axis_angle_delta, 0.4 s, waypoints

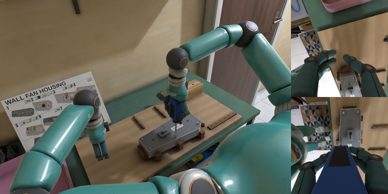R 367 35 227, -3 1 -100, 100 0 -3, 36, tips 0 -23 145, 12 30 146, -12 30 146. L 415 337 174, 0 0 -100, 95 -30 0, 16, tips 0 17 146, 12 -16 147, -12 -15 146. Base. Camera -51 397 736, 70 -38 -60, -53 -85 -7

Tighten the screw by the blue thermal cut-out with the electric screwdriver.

right position: 0.1 0.0 -0.9; rotation: -0.65 0.61 0.45 0.5; gripper: 2.1; thumb: 0.0 3.0 -1.4; index: 0.0 -2.0 -0.5; middle: 0.0 -2.1 -0.5
left position: 0.0 0.0 0.0; gripper: 1.7; thumb: 0.0 0.1 0.1; index: 0.0 0.0 0.0; middle: 0.0 0.0 0.0
base: -0.1 0.0 0.0
